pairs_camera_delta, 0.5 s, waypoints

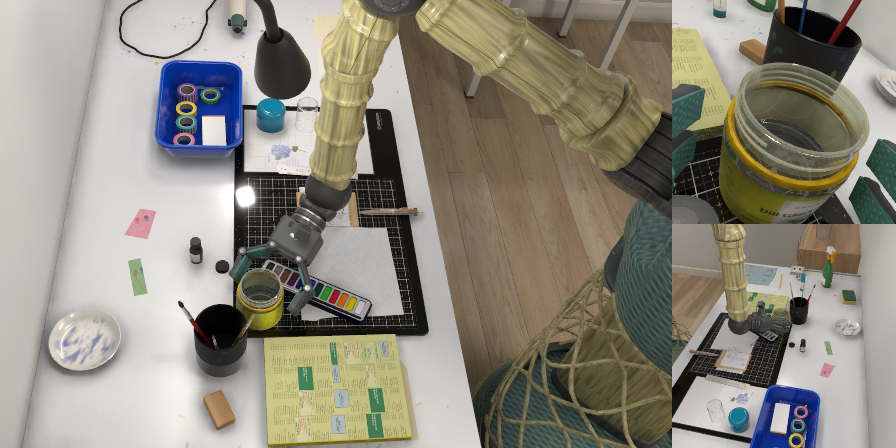R -132 129 1325, -51 84 -20, -85 -46 24, 112. Camera 1183, 11 -61 -78

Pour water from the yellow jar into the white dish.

position x=-6 y=+10 z=-1 rotation rx=+0.1 ry=+0.1 rz=+0.0 grip=+1
